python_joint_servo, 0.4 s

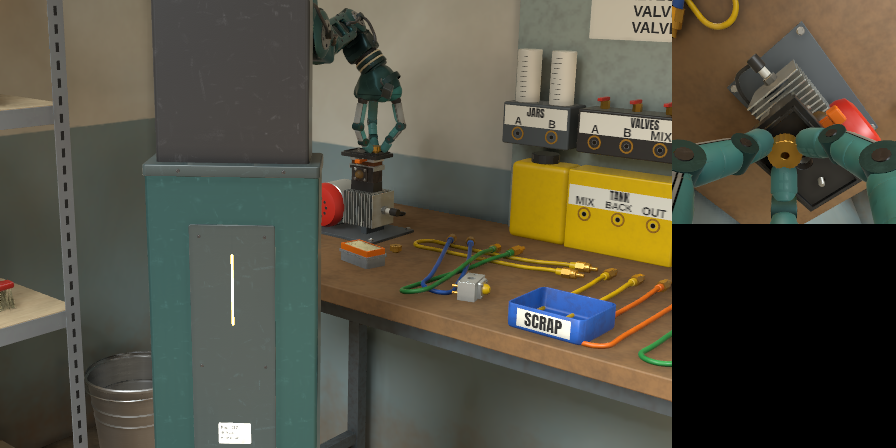R joints 16 37 60 -40 -98 -93, 536 -203 189, 0 1 -100, 33 95 1, 17, tips 0 -17 152, 16 9 152, -13 8 152. Torso joints 818. Base. Camera -1410 -169 505, 97 2 -24, 3 -100 1
arm.servo_j([0.281, 0.650, 1.049, -0.698, -1.705, -1.615])
arm.gripper.move(0.017)
arm.move_thumb(0.000, -0.017, 0.152)
arm.move_index(0.016, 0.009, 0.152)
arm.move_middle(-0.013, 0.008, 0.152)
torso.move(0.818)
base.move(0.000, 0.000, 0.000)

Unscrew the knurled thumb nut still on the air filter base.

arm.servo_j([0.337, 0.449, 1.406, -0.409, -1.291, -2.499])
arm.gripper.move(0.002)
arm.move_thumb(0.000, -0.005, 0.146)
arm.move_index(0.001, 0.000, 0.143)
arm.move_middle(0.002, -0.001, 0.143)
